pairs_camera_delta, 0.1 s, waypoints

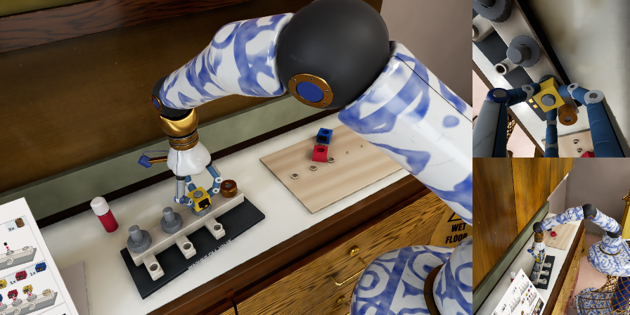R -91 86 675, 9 78 62, 40 -59 70, 34, tips 0 -28 144, 17 10 144, -23 14 145. Base. Camera 562, -9 -78 -62

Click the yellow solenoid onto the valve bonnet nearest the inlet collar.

position x=+1 y=+0 z=-1 rotation rx=+0.5 ry=-0.2 rz=+0.0 grip=-15 thumb thumb_x=+0 thumb_y=+27 thumb_z=-13 index index_x=-30 index_y=-18 index_z=-21 middle middle_x=+32 middle_y=-20 middle_z=-20 | base forward=+0 left=+0 turn_left=+0.0
